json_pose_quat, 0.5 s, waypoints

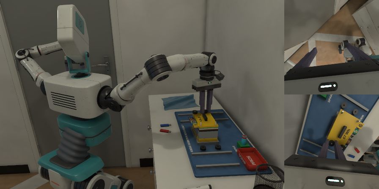R 287 -591 114, 0 -1 -100, -75 66 0, 23. L 335 338 157, 0 0 -100, 0 -100 0, 128. Base. Camera -716 -867 610, 79 50 -37, 52 -85 -6
{"right": {"position": [0.287, -0.591, 0.114], "rotation": [0.003, 0.414, -0.910, 0.002], "gripper": 0.023}, "left": {"position": [0.335, 0.338, 0.157], "rotation": [0.000, 1.000, 0.001, 0.000], "gripper": 0.128}, "base": [0.000, 0.000, 0.000]}

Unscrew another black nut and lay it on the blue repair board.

{"right": {"position": [0.288, -0.590, 0.114], "rotation": [-0.001, 0.852, -0.524, -0.003], "gripper": 0.018}, "left": {"position": [0.334, 0.338, 0.157]}}
